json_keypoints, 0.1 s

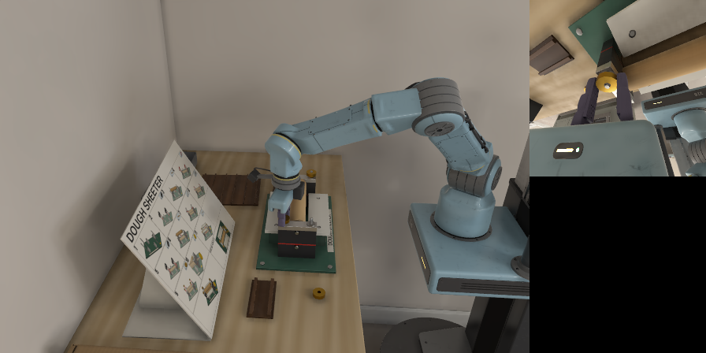R 559 177 125, 0 0 -100, -23 -97 0, 27. Base. Camera 521 1126 783, 8 -86 -50, -100 -9 -1
{"arm": {"points": [558.7, 177.1, 245.0, 564.3, 200.0, 125.0, 553.4, 154.1, 125.0]}, "base": [0.0, 0.0, 0.000]}

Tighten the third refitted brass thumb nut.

{"arm": {"points": [558.4, 177.6, 245.0, 563.4, 196.6, 125.0, 553.7, 158.7, 125.0]}}
